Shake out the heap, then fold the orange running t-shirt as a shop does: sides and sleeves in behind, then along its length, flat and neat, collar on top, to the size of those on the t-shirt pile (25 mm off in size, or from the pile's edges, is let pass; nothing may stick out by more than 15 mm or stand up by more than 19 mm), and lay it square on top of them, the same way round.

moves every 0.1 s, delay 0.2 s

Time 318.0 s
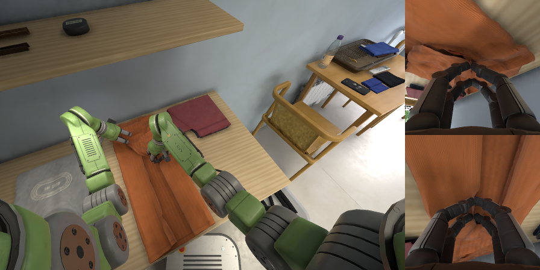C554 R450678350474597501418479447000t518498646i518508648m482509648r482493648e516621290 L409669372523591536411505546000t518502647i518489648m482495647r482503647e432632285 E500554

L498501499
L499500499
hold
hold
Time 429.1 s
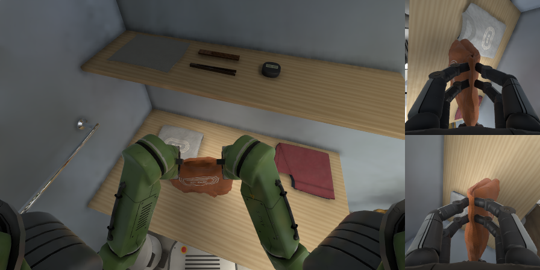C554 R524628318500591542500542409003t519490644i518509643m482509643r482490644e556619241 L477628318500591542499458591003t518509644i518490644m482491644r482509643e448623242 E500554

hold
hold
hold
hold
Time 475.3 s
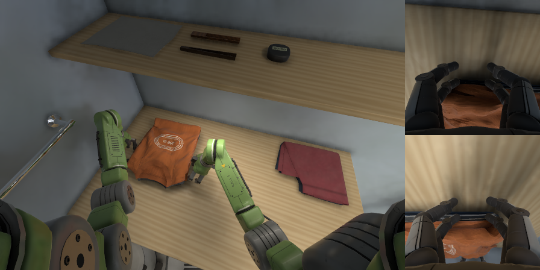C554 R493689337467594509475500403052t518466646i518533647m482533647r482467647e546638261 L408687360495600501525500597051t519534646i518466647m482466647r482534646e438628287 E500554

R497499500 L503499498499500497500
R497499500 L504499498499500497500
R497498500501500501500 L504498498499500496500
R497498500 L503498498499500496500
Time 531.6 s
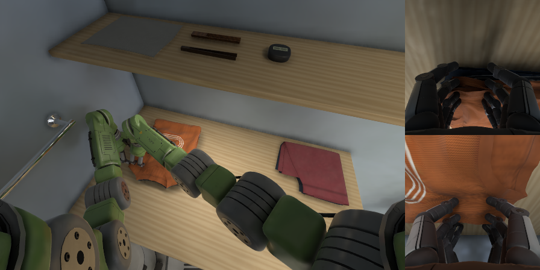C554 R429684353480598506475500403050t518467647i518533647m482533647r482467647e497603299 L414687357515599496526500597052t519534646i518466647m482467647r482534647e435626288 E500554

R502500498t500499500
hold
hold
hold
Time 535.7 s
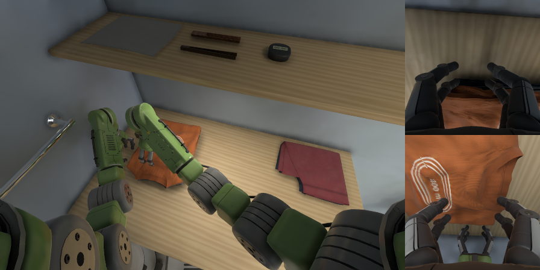C554 R448665349491599507474505404091t518447647i518554646m482553647r482447647e508618291 L406684359497600501526500597052t519534646i518466647m482466647r482534647e437627287 E500554

R511497497 L501491499t500516500i500484500m500484500r500516500
R514497496500500499500i500505500 L501489499500500502500t500518500i500482500m500482500r500518500
R516497496500500498500 L501486499500500502500t500518500i500481500m500481500r500519500
R516497497 L502485500t500513500
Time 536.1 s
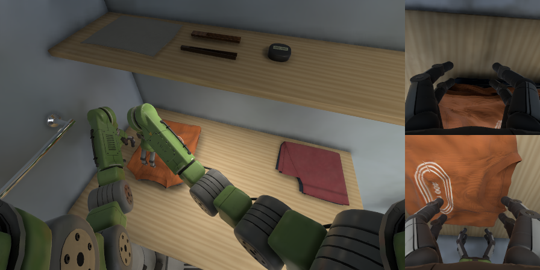C554 R452664348492599508474506404109t518438647i518562647m482562647r482437647e510620290 L406682359496600501526500597083t519550647i518451647m482451647r482549647e438627287 E500554

R516498497500500498500 L502485500501500501500
R515499496500500498500 L503485500
R513499497 L504485500
R513500497 L506484500501500500500m500499500r500501500
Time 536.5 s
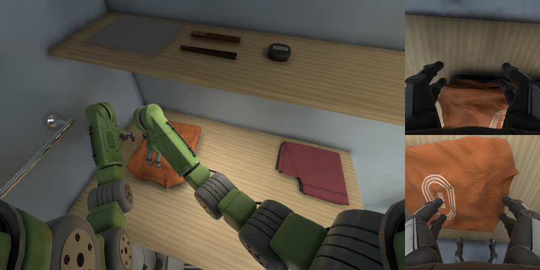C554 R458663347495600508474507404110t518437647i518563647m482563647r482437647e513623289 L407676359494600502526499597109t519563647i518438647m482438647r482562647e438625287 E500554

R512499497 L509485500502500499500
R511499497500500499500 L511486500
R510500497 L512486500501500499500
R509499498 L513486501501500499500
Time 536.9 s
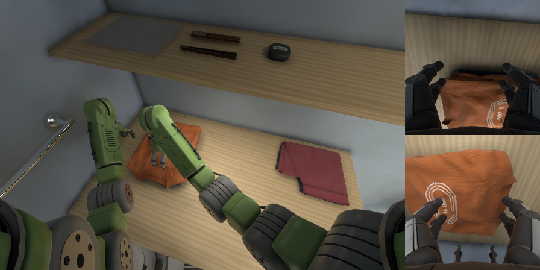C554 R463663347495600508474507404110t518437647i518563647m482563647r482437647e516625287 L410670360495600504525497597109t519563647i518438647m482437647r482563647e439624286 E500554

R508499498 L513487501
R507499498500500499500 L513489500501500499500
R505499499 L511491500
L507494500
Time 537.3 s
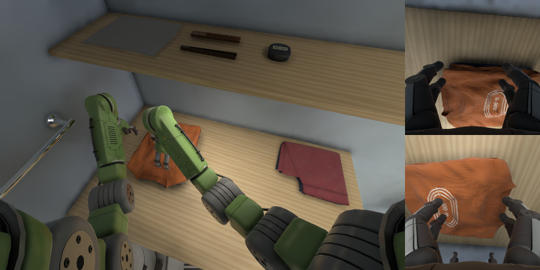C554 R466663346496600508475507404110t518437647i518563647m482563647r482437647e517625286 L415664361496600506525495597109t519563647i518438647m482437647r482563647e441622286 E500554

R502500499 L504497500
Re498503503
hold
hold
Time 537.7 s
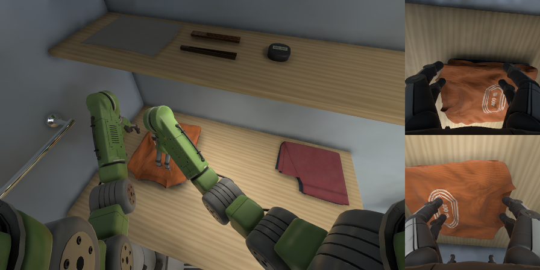C554 R466664346497600508475507404110t518437647i518563647m482563647r482437647e517626286 L417663361496600506525495597109t519563647i518438647m482437647r482563647e441622286 E500554

R503498498 L503498498
R505499497 L505498498501500500500
R508499497 L507498497501500499500
R511499496 L508498497
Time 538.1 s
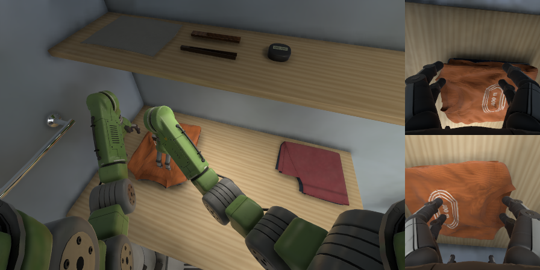C554 R467663346497600508475507404110t518437647i518563647m482563647r482437647e518626286 L418663361496600506525495597109t519563647i518438647m482437647r482563647e442622286 E500554

R513499495 L510497497500501499500
R514499495500500499500 L511496497501500498500
R515500495 L512496497501500498500
R515499495 L512497496
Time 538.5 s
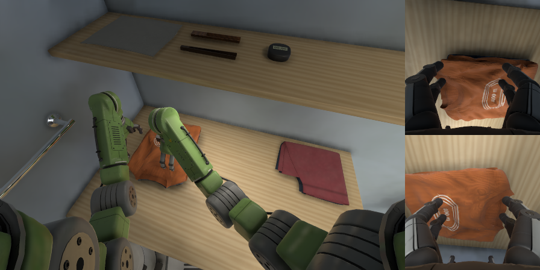C554 R472663344497600508475507404110t518437647i518563647m482563647r482437647e521628284 L421662360499600507526493596109t519563647i518438647m482437647r482563647e443622284 E500554

R515500495 L512497496500500499500
R515500495 L512497497501500498500
R513499495499500499500 L510497497
R512499496 L509497497500500499500
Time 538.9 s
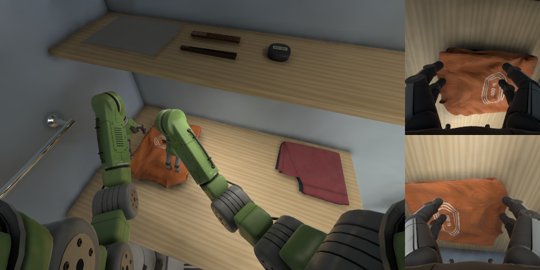C554 R478664343497600508474507404110t518437647i518563647m482563647r482437647e524630282 L426661359501600508525492596109t519563647i518438647m482437647r482563647e444623283 E500554

R509499497 L507497498500500499500
R507500497 L505499499
L503499499
hold
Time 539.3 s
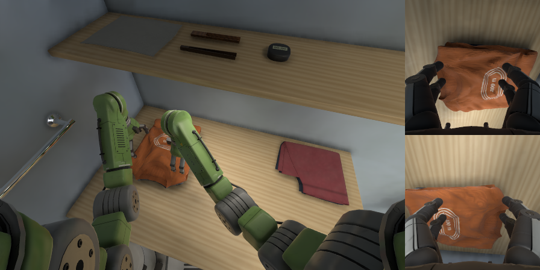C554 R481663342498600508475507404110t518437647i518563647m482563647r482437647e526630281 L429661359502600508525491596109t519563647i518438647m482437647r482563647e445623282 E500554

hold
hold
R503500498t500507500i500494500m500495500r500504500 L498500499t500494500i500505500m500505500r500496500
R505500497500500501500t500512500i500489500m500489500r500510500 L495500499t500488500i500510500m500510500r500490500
R508500495500500502500t500512500i500488500m500488500r500511500 L490500499500500501500t500488500i500511500m500511500r500489500
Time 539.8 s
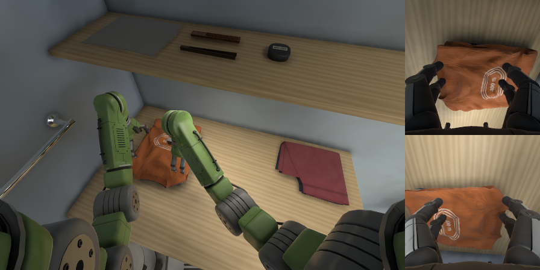C554 R482663342498600507475507404110t518437647i518563647m482563647r482437647e527630280 L429661359502600508525491596109t519563647i518438647m482437647r482563647e445623282 E500554

R510500494500500502500i500488500m500488500r500511500 L486501499499500501500t500492500i500511500m500511500r500489500
R512502493500500502500t500504500i500488500m500488500r500511500 L484502499499500502500t500496500i500511500m500511500r500489500
R512502494500500503500t500503500i500488500m500488500r500511500 L483503499499500502500t500497500i500511500m500511500r500489500
R512504493499500503500t500505500i500488500m500488500r500511500 L483504499499500502500t500495500i500511500m500511500r500489500
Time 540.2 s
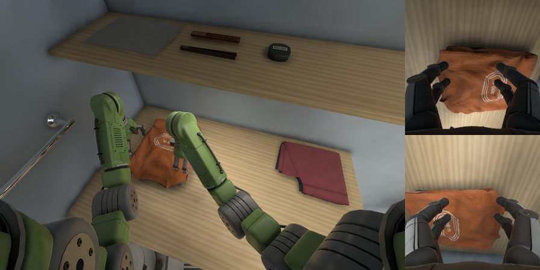C554 R485664340496600507475506403083t518450647i518549647m482549647r482449647e530632278 L424661359501600507526493596084t519550647i518450647m482450647r482550647e443622283 E500554

R511504493499500503500t500507500i500488500m500488500r500511500 L483505500499500502500t500493500i500512500m500512500r500489500
R511505494499500502500t500508500i500488500m500488500r500512500 L484506499499500502500t500492500i500512500m500512500r500488500
R510506494499500502500t500508500i500489500m500489500r500512500 L486506498499500502500t500492500i500512500m500512500r500488500
R509507494499500503500t500511500i500495500m500495500r500506500 L487507498499500502500t500489500i500512500m500512500r500487500
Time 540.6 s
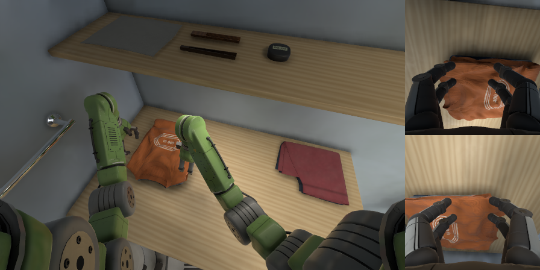C554 R489666337492599507474504403063t518456647i518535647m482535647r482462647e534635274 L416664359499600505526495597064t519544647i518464647m482463647r482537647e440622285 E500554

R508508494500500503500t500512500i500496500m500496500r500506500 L488508498499500502500t500488500i500506500m500506500r500494500
R507508495500500503500t500505500r500502499 L490507498499499502500t500488500i500506500m500506500r500494500
R507508495499500503500t500508498i500484496m500484496r500518495 L492508498499499502500t500495499i500502499m500502499r500497499
R506508496499500503500t500503500i500499500m500499500r500502500 L494509498499500502500t500491497i500516495m500517495r500483495
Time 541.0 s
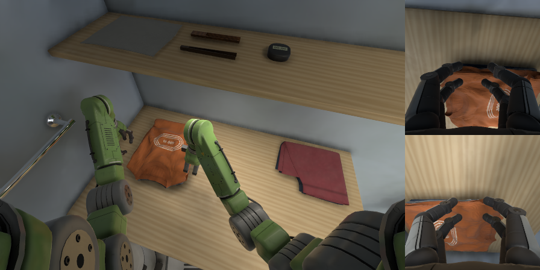C554 R492669335488599506474502403042t518469647i518527647m482527647r482472647e538638271 L410667358496600504526497597039t519531647i518475647m482475647r482525647e439623286 E500554

R505509496t500507499i500493498m500492498r500508498 L495509497t500498500i500501500m500502500r500498500
R504509496500499502500t500501501i500507502m500507502r500493502 L496509497499500501500t500497501
R503510496500500503500i500505501m500505501 L497510496t500499500i500500501m500500501r500500501
R502512497501500503500 L498512496t500498501i500497501m500497501r500503501
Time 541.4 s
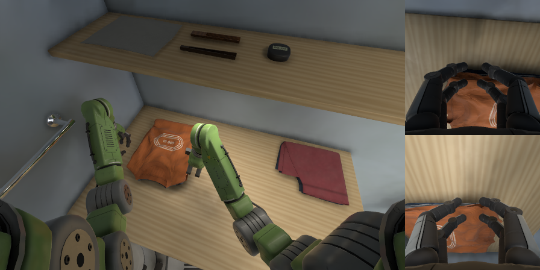C554 R494673334484599505474500403029t518475646i518520645m482520645r482480645e540640268 L407671358495600502525499597024t519524646i518483645m482483645r482517645e438624286 E500554

R502513497501500502500 L498512496t500499500
R502509497
R501503498500500501500 L501501499r500502500
Li500499500
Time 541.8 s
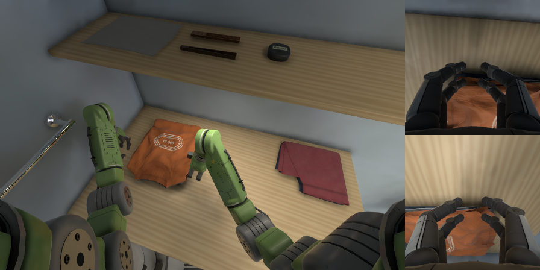C554 R495678333481598505475500403035t518474647i518525646m482525647r482474647e542642266 L406677356494600501525500597027t519522647i518479647m482479647r482521647e438626285 E500554

L501499499
R501500500 L500500499
R501506499501500501500 L500506498
R501513497501500502500 L500512497
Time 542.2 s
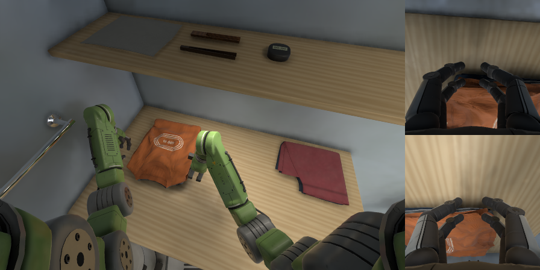C554 R495678333480598505475500403036t518474647i518526646m482526647r482474647e542642266 L406677356494600501525500597028t519522646i518478647m482479647r482522647e438626285 E500554

R502517497501500502500 L499515496
R502516498501500502500 L499515497500500499500
R500513499500500503500 L501513497500500497500
R499509500 L503510497499500497500
